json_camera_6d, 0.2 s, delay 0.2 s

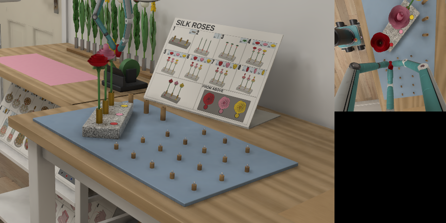R -124 -165 1377, -4 95 30, 100 3 4, 9, tips 0 -9 197, 9 6 199, -10 6 198. Base. Camera 515, 5 -95 -30
{"arm": {"position": [-0.124, -0.165, 1.377], "rotation": [-0.029, -0.301, 0.953, 0.999, 0.027, 0.039], "gripper": 0.009, "thumb": [0.000, -0.009, 0.197], "index": [0.009, 0.006, 0.199], "middle": [-0.010, 0.006, 0.198]}, "base": [0.000, 0.000, 0.000]}

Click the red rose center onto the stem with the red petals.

{"arm": {"position": [-0.157, -0.174, 1.382], "rotation": [-0.029, -0.298, 0.954, 0.999, 0.035, 0.041], "gripper": 0.014, "thumb": [0.000, 0.006, 0.192], "index": [-0.015, -0.007, 0.187], "middle": [0.015, -0.007, 0.186]}, "base": [0.000, 0.000, 0.000]}
